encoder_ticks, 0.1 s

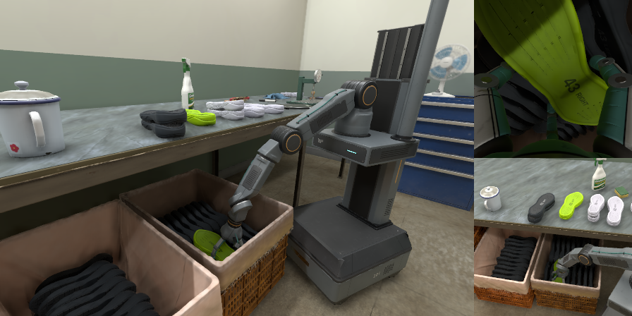R joints 1 111 38 -28 26 54, 651 -48 247, 18 -14 -97, 72 -65 23, 111, tips 0 -62 148, 61 35 147, -52 27 147. Torso joints 349. Camera 991 733 979, -41 -85 -33, -90 43 3
2062,3308,2482,1728,2339,2659,111,0,-62,148,61,35,147,-52,27,147,349

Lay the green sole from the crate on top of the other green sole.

2063,3285,2521,1717,2322,2680,96,0,-49,148,35,20,148,-26,15,144,349
